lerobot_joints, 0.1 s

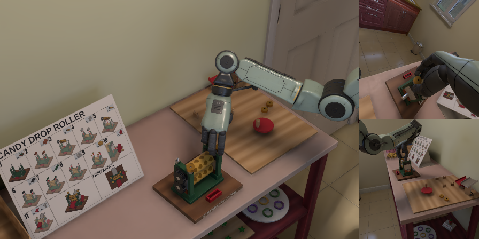R joints -22 29 76 38 -104 -83, 542 319 173, 0 0 -100, -42 91 0, 27, tips 19 33 149, 31 79 150, 8 79 150, -13 49 80. Torso joints 829. Base. Camera -197 1321 1358, 51 -56 -66, -74 -67 0
{"j1.pos": -22.1, "j2.pos": 29.4, "j3.pos": 76.0, "j4.pos": 38.2, "j5.pos": -103.5, "j6.pos": -82.7, "grip.pos": 23, "thumb_x.pos": 19.0, "thumb_y.pos": 33.2, "thumb_z.pos": 148.9, "index_x.pos": 30.9, "index_y.pos": 79.0, "index_z.pos": 150.3, "middle_x.pos": 8.3, "middle_y.pos": 79.5, "middle_z.pos": 149.7, "ring_x.pos": -13.4, "ring_y.pos": 48.8, "ring_z.pos": 79.9, "t1.pos": 829.1, "forward.pos": 0.0, "left.pos": 0.0, "turn_left.pos": 0.0}

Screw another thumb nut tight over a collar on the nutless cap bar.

{"j1.pos": -22.8, "j2.pos": 32.7, "j3.pos": 70.5, "j4.pos": 38.1, "j5.pos": -107.4, "j6.pos": -90.7, "grip.pos": 14, "thumb_x.pos": 18.9, "thumb_y.pos": 39.1, "thumb_z.pos": 148.8, "index_x.pos": 30.9, "index_y.pos": 72.7, "index_z.pos": 150.3, "middle_x.pos": 8.3, "middle_y.pos": 74.2, "middle_z.pos": 149.7, "ring_x.pos": -13.4, "ring_y.pos": 48.8, "ring_z.pos": 79.6, "t1.pos": 829.1, "forward.pos": 0.1, "left.pos": 0.0, "turn_left.pos": 0.0}
